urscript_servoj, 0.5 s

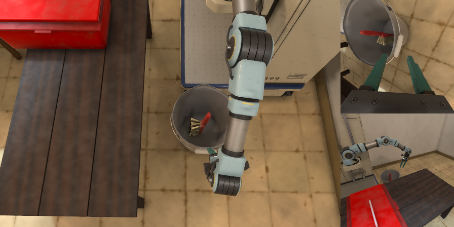R joints 1 73 -9 52 5 81 74, 763 -195 341, -44 -3 -90, 89 15 -44, 48. Torso joints 232. Camera 948 -336 1325, -34 -1 -94, -1 100 -1
servoj([0.0133, 1.2796, -0.1621, 0.9038, 0.0819, 1.4183, 1.2894])
rq_move(102)
set_torso([0.232])

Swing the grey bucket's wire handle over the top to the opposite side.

servoj([0.0219, 1.3436, -0.1778, 0.9186, 0.1247, 1.3768, 1.4099])
